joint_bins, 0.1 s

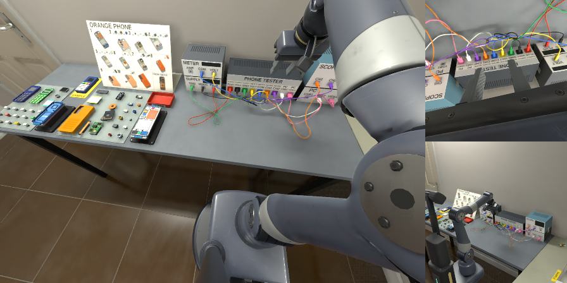R joints 2 1 77 5 77 -10, 467 3 1097, 42 6 -91, -14 99 0, 40. Torso joints 343. Base. Camera 9 163 1355, 53 7 -84, 13 -99 0

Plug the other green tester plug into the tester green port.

done
